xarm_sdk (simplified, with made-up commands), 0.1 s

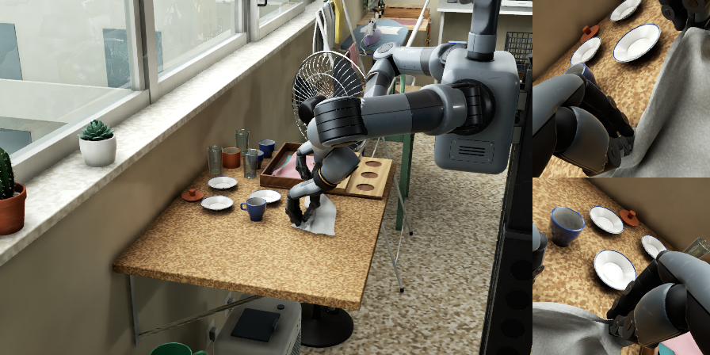R 469 -40 78, -1 7 -100, 100 6 -1, 0, tips 16 41 124, 24 52 125, 6 52 125, -13 48 121. L 452 88 16, 2 -5 -100, -99 12 -3, 0, tips 17 -45 120, 24 -58 124, 6 -56 124, -13 -52 121. Base. Camera 91 1618 794, 27 -88 -39, -96 -29 0
right.set_servo_cartesian([468.5, -40.3, 78.2, -179.6, -4.2, 93.6])
right.set_gripper_position(0)
right.move_thumb(15.5, 41.0, 123.8)
right.move_index(23.9, 52.0, 125.4)
right.move_middle(5.6, 52.0, 124.7)
right.move_ring(-12.6, 47.6, 121.0)
left.set_servo_cartesian([451.9, 88.4, 16.3, -178.5, -3.0, -97.2])
left.set_gripper_position(0)
left.move_thumb(17.1, -45.2, 120.3)
left.move_index(24.5, -57.9, 124.2)
left.move_middle(5.6, -56.0, 123.9)
left.move_ring(-13.0, -52.4, 121.3)
base.move(0.0, 0.0, 0.0)

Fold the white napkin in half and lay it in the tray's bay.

right.set_servo_cartesian([468.2, -40.1, 78.4, -179.6, -4.2, 93.5])
right.move_thumb(21.9, 75.3, 106.1)
right.move_index(22.0, 31.3, 115.6)
right.move_middle(5.6, 41.1, 118.8)
right.move_ring(-12.7, 48.3, 120.9)
left.set_servo_cartesian([449.8, 88.8, 16.1, -178.9, -3.0, -97.1])
left.move_thumb(21.1, -67.0, 109.0)
left.move_index(23.5, -39.9, 116.1)
left.move_middle(5.6, -46.7, 119.9)
left.move_ring(-13.2, -52.4, 121.3)
